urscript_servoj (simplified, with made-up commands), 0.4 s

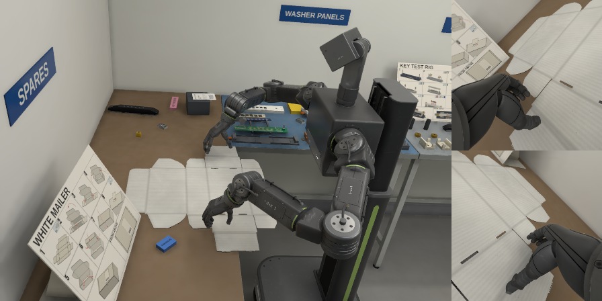R joints 44 65 -50 128 59 -72 44, 443 -205 853, -15 9 -98, 96 25 -13, 81, tips 13 -11 103, 18 89 104, 3 90 105, -11 90 102, -24 88 86. L joints 55 70 -62 122 64 -64 40, 460 234 848, -15 -8 -98, -96 26 12, 41, tips 13 -12 104, 17 -66 105, 3 -67 105, -11 -67 102, -23 -69 92. Torso joints 637. Base. Camera 573 1240 1709, -9 -85 -51, -99 6 8
right: servoj([0.7763, 1.1286, -0.8736, 2.2258, 1.0316, -1.2563, 0.7752])
right: rq_move(0)
right: set_thumb([0.013, -0.011, 0.103])
right: set_index([0.018, 0.089, 0.104])
right: set_middle([0.003, 0.090, 0.105])
right: set_ring([-0.011, 0.090, 0.102])
right: set_little([-0.024, 0.088, 0.086])
left: servoj([0.9536, 1.2186, -1.0836, 2.1379, 1.1161, -1.1095, 0.7033])
left: rq_move(124)
left: set_thumb([0.013, -0.012, 0.104])
left: set_index([0.017, -0.066, 0.105])
left: set_middle([0.003, -0.067, 0.105])
left: set_ring([-0.011, -0.067, 0.102])
left: set_little([-0.023, -0.069, 0.092])
set_torso([0.637])
set_base([0.000, 0.000, 0.0000])

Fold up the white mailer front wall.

right: servoj([0.7729, 1.1400, -0.8703, 2.2461, 1.0287, -1.2560, 0.7869])
right: set_thumb([0.013, -0.010, 0.103])
left: servoj([0.9511, 1.2329, -1.0811, 2.1578, 1.1133, -1.1063, 0.7125])
left: rq_move(125)
set_base([-0.043, 0.001, -0.0020])
